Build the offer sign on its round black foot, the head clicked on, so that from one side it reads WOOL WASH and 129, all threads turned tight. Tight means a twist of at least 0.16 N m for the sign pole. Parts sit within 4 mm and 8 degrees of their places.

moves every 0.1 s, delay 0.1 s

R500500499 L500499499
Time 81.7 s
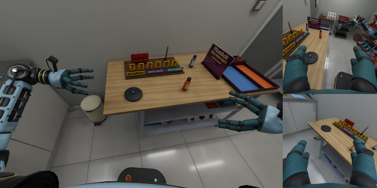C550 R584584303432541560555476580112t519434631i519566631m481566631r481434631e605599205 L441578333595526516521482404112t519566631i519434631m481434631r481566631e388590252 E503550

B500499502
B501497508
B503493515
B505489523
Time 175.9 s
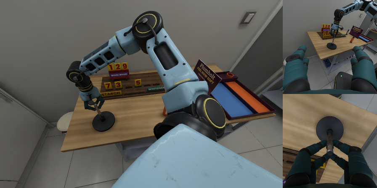C547 R438615332500600500413500451009t518488630i519513631m481505627r481496628e508528339 L383579233538526589592482466112t519566631i519434631m481434631r481566631e423591145 E446547

R496499494500451500500t500508497i500487495m500491495r500509495
R494499491500432500500t500499500i500501500m500501500r500499500e495511502
R495499489500424500500t500497500i500503500m500503500r500497500e496512503
R497499488500422500500t500497500i500503500m500503500r500497500e497512503
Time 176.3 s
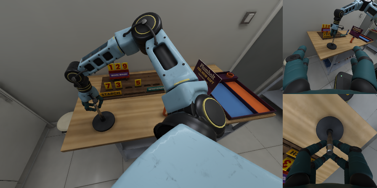C547 R437615330500600500447500415012t518486630i519514631m481507628r481494628e507530339 L383579233538526589592482466112t519566631i519434631m481434631r481566631e423591145 E446547

R499499488500420500500e499510503
R502500488500420500500e501509503
R505500489500420500500e503508504
R507500489500420501500i500501500m500504501r500495501
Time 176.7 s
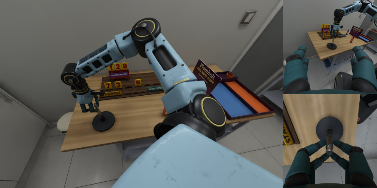C547 R436615327500600500530500405017t518483630i519516631m481509628r481492628e507533341 L383579233538526589592482466112t519566631i519434631m481434631r481566631e423591145 E446547

R509499491500420501500m500505502r500494502
R512500492500420500500t500499500i500501500m500506502r500493502
R513500495500420500500t500499501i500501500m500506502r500494502
R513499498500420500500t500499501i500501500e508495501
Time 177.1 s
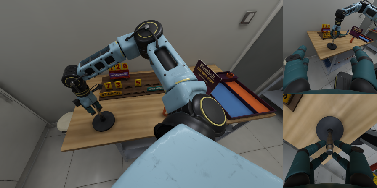C547 R439615324500600500593500462018t518483630i519517631m481514629r481486630e509534342 L383579233538526589592482466112t519566631i519434631m481434631r481566631e423591145 E446547

R513499500500420500500m500503501r500497501e509497502
R513499504500420500500t500499500m500502501e509494501
R513500505500420500500
R511500508500420500500
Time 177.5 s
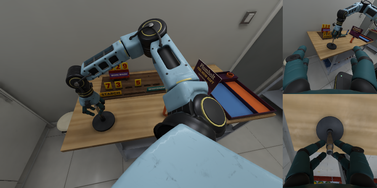C547 R442615324500600500589500547020t518482631i519518631m481517631r481482631e513532343 L383579233538526589592482466112t519566631i519434631m481434631r481566631e423591145 E446547

R509500509500420500500m500501500r500499500e507497501
R506499511500419500500e505500501
R504499512500419500500e502498500
R502499512500420500500e500500500
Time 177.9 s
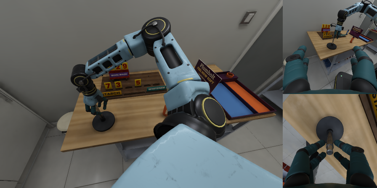C547 R445615327500600500521500598021t518481631i519518631m481518631r481482631e515532343 L383579233538526589592482466112t519566631i519434631m481434631r481566631e423591145 E446547

R499500512500420500500
R496500511500420500500
R494500510500420500500e493503499
R492499508500420500500e491502498
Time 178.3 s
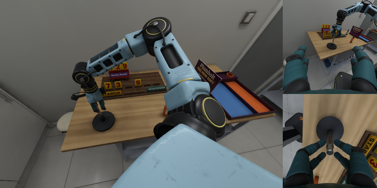C547 R444615331500600500438500579021t518481631i519518631m481519631r481481631e514533343 L383579233538526589592482466112t519566631i519434631m481434631r481566631e423591145 E446547

R491499506500424500500
R493499503500444500500
R497500501500467500500
hold
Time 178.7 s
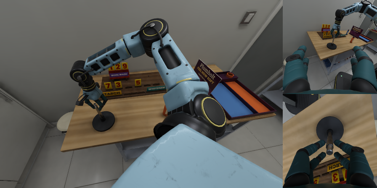C547 R441615333500600500401501516021t518481631i519518631m481519631r481481631e512533343 L383579233538526589592482466112t519566631i519434631m481434631r481566631e423591145 E446547

R501500500
hold
hold
Rt500505500i500495500m500495500r500504500
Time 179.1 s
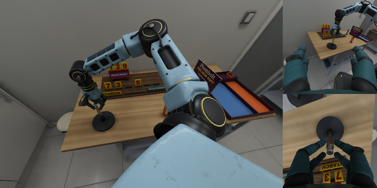C547 R441615333500600500400500508021t518481631i519518631m481519631r481481631e512533343 L383579233538526589592482466112t519566631i519434631m481434631r481566631e423591145 E446547

hold
Rt500505500i500495500r500504500
Rt500505500i500499500m500495500r500504500
Rt500500499r500504500
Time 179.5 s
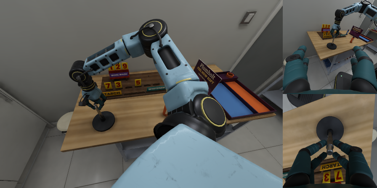C547 R441615333500600500400500508013t518486632i519515632m481514631r481486631e512533343 L383579233538526589592482466112t519566631i519434631m481434631r481566631e423591145 E446547

Rt500501499i500498499m500499500r500502500
Rt500512495i500481492m500485493r500515493
Rt500523489i500466481m500471482r500529483
R502499500500504501500t500530482i500457469m500463471r500537472
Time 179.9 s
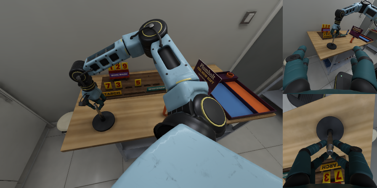C547 R441615333501600500400501508010t518487631i519513631m481505628r481494628e512533343 L383579233538526589592482466112t519566631i519434631m481434631r481566631e423591145 E446547

R505499499500523501500t500528483i500459470m500469475r500531476
R508499498500546500500t500527484i500460471m500470477r500530477
R510499495500564500500t500526485i500461472m500471478r500529478e503492498
R510499493500573500500e503491498
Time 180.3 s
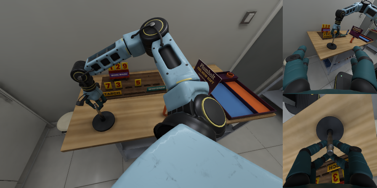C547 R442615332500600500410500545009t518488630i519513631m481505628r481495628e513531343 L383579233538526589592482466112t519566631i519434631m481434631r481566631e423591145 E446547

R509499491500576500500i500461473m500471479r500528479e502490497
R508499490500577500500e499488495
R505499489500578500500m500472479e496487493
R503499488500578500500i500462473e494487492
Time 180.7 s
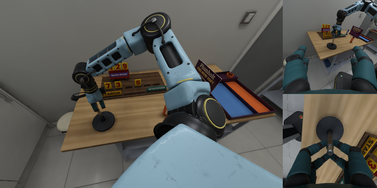C547 R445615329500600500473500596009t518488630i519513631m481505628r481495628e514528341 L383579233538526589592482466112t519566631i519434631m481434631r481566631e423591145 E446547

R500499488500578500500e491488492
R498499488500578500500e492495495
R496499490500578500500e491498496
R494499491500578500500e492503499
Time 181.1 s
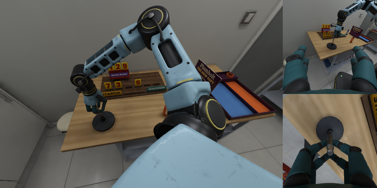C547 R444615326500600500554500584009t518488630i519513631m481505628r481495628e511525339 L383579233538526589592482466112t519566631i519434631m481434631r481566631e423591145 E446547

R492499493500578500500e489502497
R491499495500578501500e490504498
R490499497500578501500e492507500
R490499499500574501500e493510502
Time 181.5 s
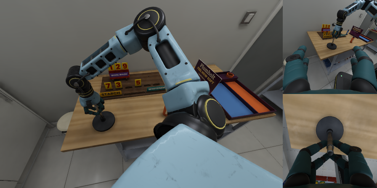C547 R441615324500600500599500515009t518488630i519513631m481505628r481495628e509526339 L384579233538526589592482466112t519566631i519434631m481434631r481566631e423591145 E446547

R493499500500555500500e495509502
hold
hold
hold
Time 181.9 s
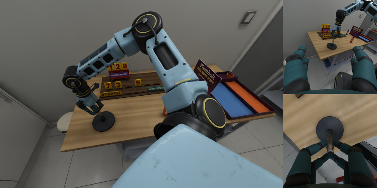C547 R439615324500600500595500468009t518488630i519513631m481505628r481495628e507528339 L384579233538526589592482466112t519566631i519434631m481434631r481566631e423591145 E446547

hold
Rt501525486
R501499499500504500500
R499499501500521500500e498503500
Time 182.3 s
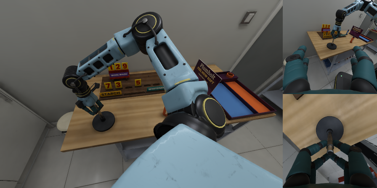C547 R439615324500600500594500467009t519488630i519513631m481505628r481495628e507529339 L384579233538526589592482466112t519566631i519434631m481434631r481566631e423591145 E446547

R497499502500537500500e497506501
R497499502500535500500
hold
hold
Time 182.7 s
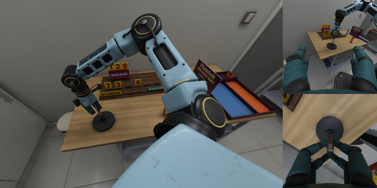C547 R438615324500600500579499438009t519488630i519513631m481505628r481495628e507530339 L384579233538526589592482466112t519566631i519434631m481434631r481566631e423591145 E446547

R501499500501504500500
hold
hold
hold
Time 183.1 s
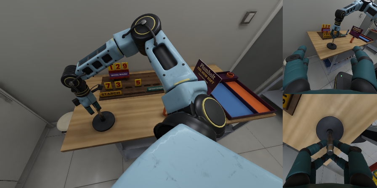C547 R437615325500600500576500436009t519488630i519513631m481505628r481495628e506530339 L384579233538526589592482466112t519566631i519434631m481434631r481566631e423591145 E446547

R500499502500521501500e499503501
R498499504500538501500e499506502
R498499504500537500500e499506502
hold
